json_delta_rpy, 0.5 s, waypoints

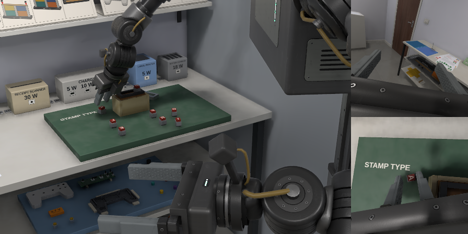R 528 -617 77, 38 -39 -84, -71 -70 0, 28. L 390 410 365, 96 -25 -7, -25 -97 1, 110. Camera 344 970 727, -3 -91 -41, -100 4 -2

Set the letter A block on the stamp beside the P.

{"right": {"position": {"x": 1.5, "y": -3.2, "z": 0.3}, "rotation": {"roll": 5.8, "pitch": 5.4, "yaw": 4.0}}, "left": {"position": {"x": 0.0, "y": -0.1, "z": 0.0}}}
